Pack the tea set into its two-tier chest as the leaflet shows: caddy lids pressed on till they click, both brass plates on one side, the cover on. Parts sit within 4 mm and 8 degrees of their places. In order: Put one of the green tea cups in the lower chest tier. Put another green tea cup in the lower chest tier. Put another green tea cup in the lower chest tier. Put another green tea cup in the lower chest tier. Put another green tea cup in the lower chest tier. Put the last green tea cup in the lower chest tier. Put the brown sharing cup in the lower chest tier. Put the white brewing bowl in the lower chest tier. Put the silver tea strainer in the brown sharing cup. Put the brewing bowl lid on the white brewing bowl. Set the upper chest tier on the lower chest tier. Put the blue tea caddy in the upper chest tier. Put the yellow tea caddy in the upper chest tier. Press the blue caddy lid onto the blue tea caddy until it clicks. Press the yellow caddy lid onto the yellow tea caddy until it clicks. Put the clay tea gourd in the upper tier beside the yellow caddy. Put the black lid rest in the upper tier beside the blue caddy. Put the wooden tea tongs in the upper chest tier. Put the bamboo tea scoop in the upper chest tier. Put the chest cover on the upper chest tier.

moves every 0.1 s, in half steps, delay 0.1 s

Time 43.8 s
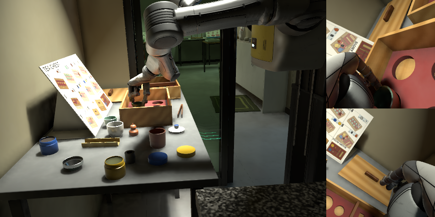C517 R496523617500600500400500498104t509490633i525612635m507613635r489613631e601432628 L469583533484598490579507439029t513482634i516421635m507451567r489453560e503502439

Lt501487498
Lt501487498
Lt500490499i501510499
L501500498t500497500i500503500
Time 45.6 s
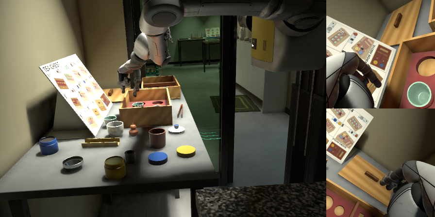C517 R496523617500600500400500498104t509490633i525612635m507613635r489613631e601432628 L459566518490599495572504430040t512488634i516411635m507452579r489456570e504484419

L439496402506518487500
L449506416505516488500
L458520432502514491500
L474534456501508496500
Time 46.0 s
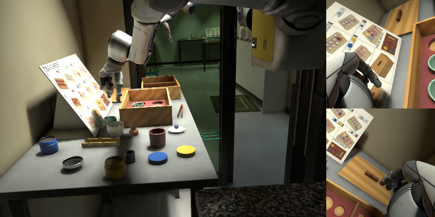C517 R497523617500600500400500498104t509490633i525612635m507613635r489613631e601432628 L447567500498600500563501422040t512488634i516411635m507453580r489457571e507475414

L489538480
L499528492500500500500
L501510496500500500500
hold
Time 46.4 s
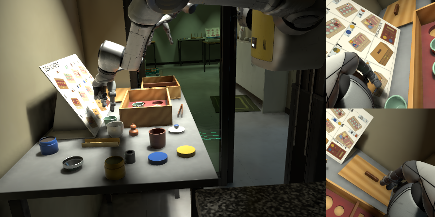C517 R496523617500600500400500498104t509490633i525612635m507613635r489613631e601432628 L444573495500600500561500420040t512488634i516411635m507453580r489457571e506478414

hold
hold
hold
L504498498
hold
